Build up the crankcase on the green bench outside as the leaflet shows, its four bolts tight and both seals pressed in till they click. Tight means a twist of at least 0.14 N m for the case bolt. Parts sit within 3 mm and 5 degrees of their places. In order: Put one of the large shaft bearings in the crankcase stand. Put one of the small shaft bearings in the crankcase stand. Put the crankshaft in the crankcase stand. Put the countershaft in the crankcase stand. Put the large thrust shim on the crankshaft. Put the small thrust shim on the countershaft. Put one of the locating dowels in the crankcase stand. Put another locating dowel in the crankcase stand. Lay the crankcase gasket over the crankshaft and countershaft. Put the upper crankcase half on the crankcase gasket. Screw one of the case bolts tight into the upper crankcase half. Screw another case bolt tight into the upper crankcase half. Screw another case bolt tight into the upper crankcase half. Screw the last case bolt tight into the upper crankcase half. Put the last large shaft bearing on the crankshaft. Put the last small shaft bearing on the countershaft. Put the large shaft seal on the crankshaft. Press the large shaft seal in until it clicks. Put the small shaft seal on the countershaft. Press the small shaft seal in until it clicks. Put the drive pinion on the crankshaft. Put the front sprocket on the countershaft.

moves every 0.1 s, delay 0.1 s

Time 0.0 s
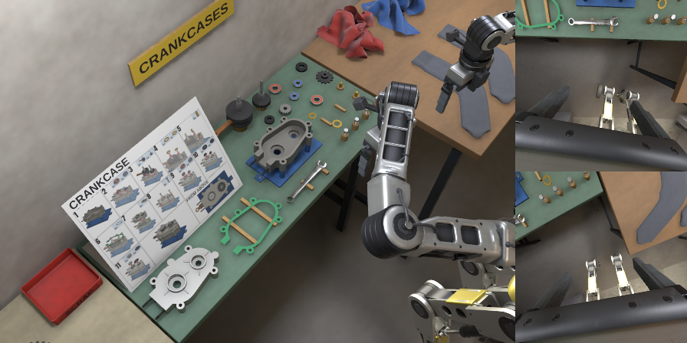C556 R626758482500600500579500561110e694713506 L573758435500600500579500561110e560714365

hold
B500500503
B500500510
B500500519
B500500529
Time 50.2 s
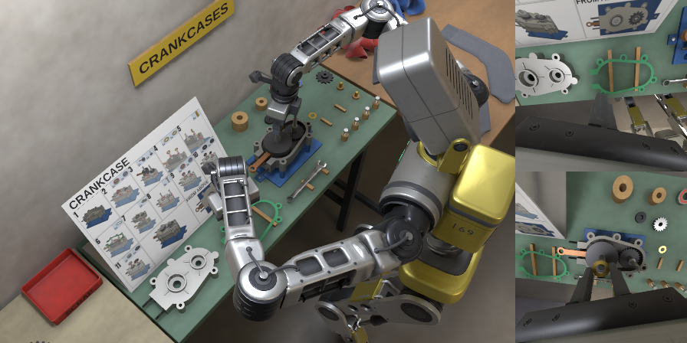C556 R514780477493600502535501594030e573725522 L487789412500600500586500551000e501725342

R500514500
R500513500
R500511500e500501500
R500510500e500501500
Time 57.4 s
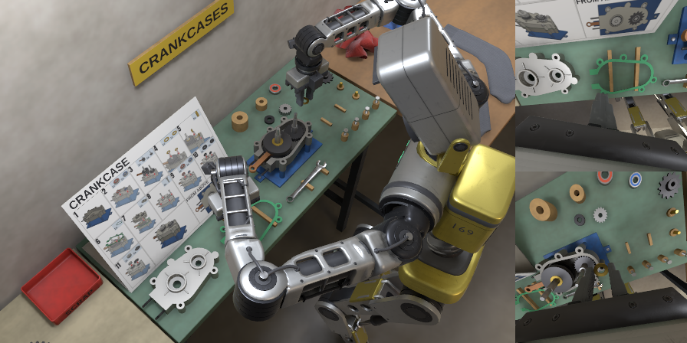C556 R532780502500600500577500563025e596728537 L487789412500600500586500551000e501725342

R486490475
R489505482
R494513491e492501496
R498513497
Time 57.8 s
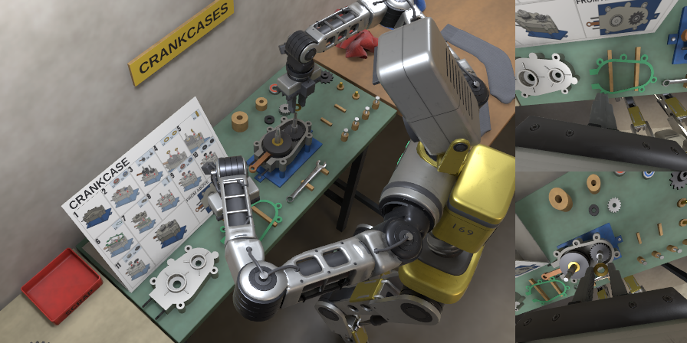C556 R526777492500600500577500563025e587725532 L487789412500600500586500551000e501725342

R500507500
hold
hold
R500500500
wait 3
R500505500
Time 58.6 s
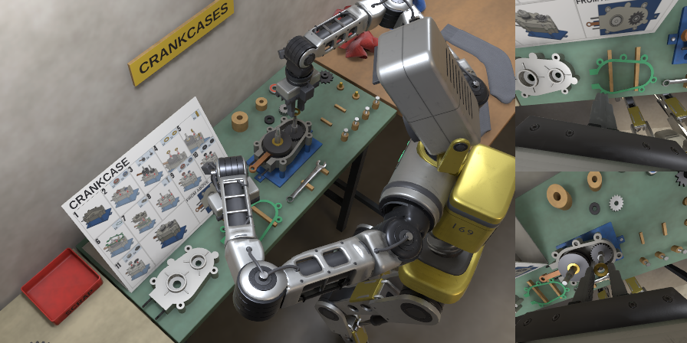C556 R526780491500600500577500563025e586725532 L487789412500600500586500551000e501725342

R500511500
R500514500
R500513500
R500511500
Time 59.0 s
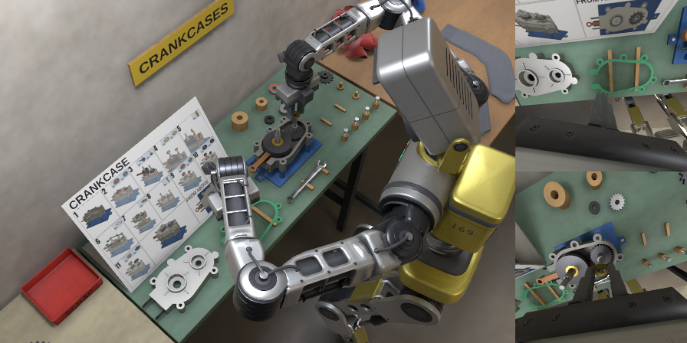C556 R526784491500600500577500563025e586727532 L487789412500600500586500551000e501725342

R500510500
R500511500
R500512500
R500513500
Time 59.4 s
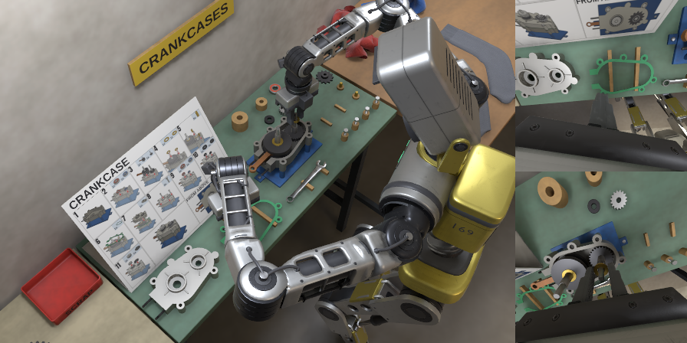C556 R526789491500600500577500563025e585729532 L487789412500600500586500551000e501725342

R500512500
R500510500
R500507500
hold
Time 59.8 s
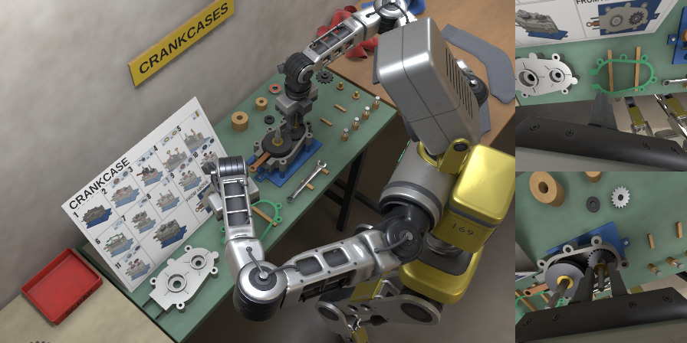C556 R526794491500600500577500563025e585732533 L487789412500600500586500551000e501725342

hold
hold
R500500500500500500510
R500500500500500500508
hold
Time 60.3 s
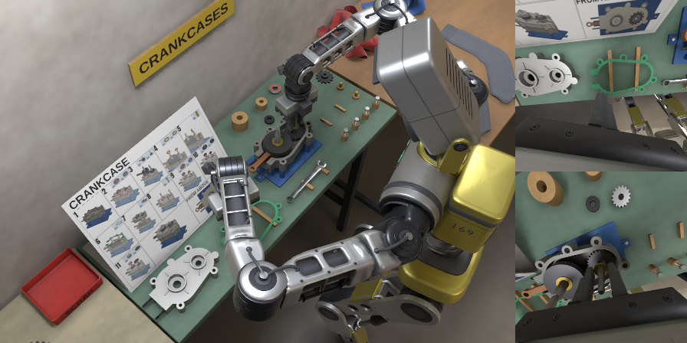C556 R526795491500600500577500563033e585732533 L487789412500600500586500551000e501725342

hold
hold
hold
R500494500
R500487500
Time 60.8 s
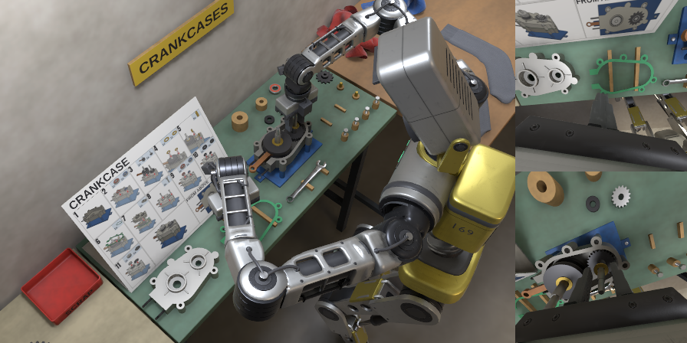C556 R526795491500600500577500563033e585732533 L487789412500600500586500551000e501725342

R500477500
R501467501e504482499
R503462502500499500500
R506464505500498500500
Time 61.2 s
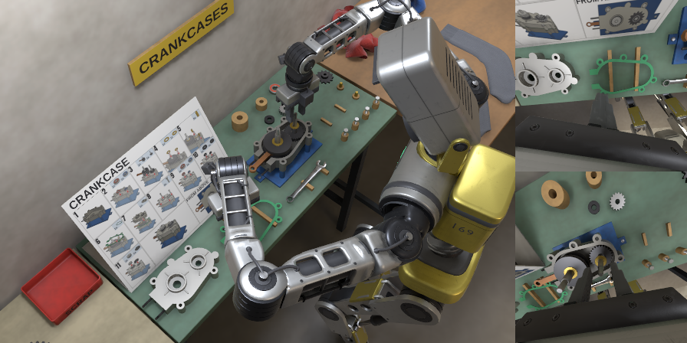C556 R526783492500600500577500564033e586728532 L487789412500600500586500551000e501725342

R514480514500498500500
R524499522500498500489
R530514528500497500500
R533521530500497499500
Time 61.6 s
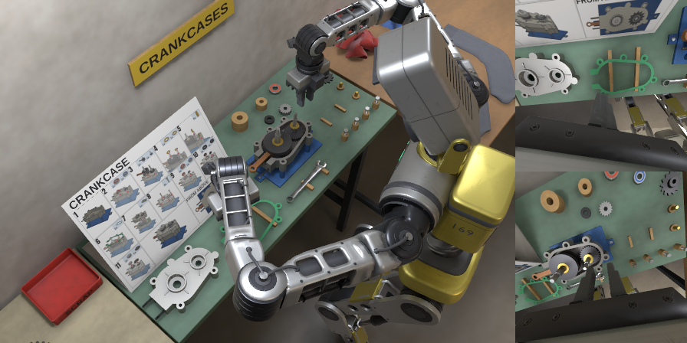C556 R534777499499600500575501566022e594725536 L487789412500600500586500551000e501725342

R534524531500497499500e543514514
R534524531500497500500e544511510
R534524531500497500500
R534524531500497500500
